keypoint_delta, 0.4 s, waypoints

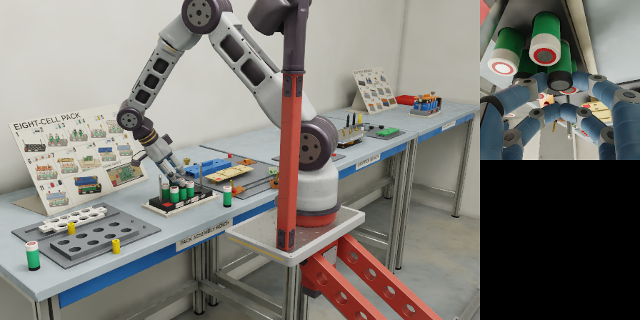R -195 483 1418, 48 84 26, -47 0 88, 20, tips 18 -17 146, 18 18 147, -18 5 142, -18 -5 143. Base. Camera 1430, 0 29 96, 100 -1 0

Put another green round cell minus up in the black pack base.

R500510500493501513507501486t500518492i500474488m500487493r500513493
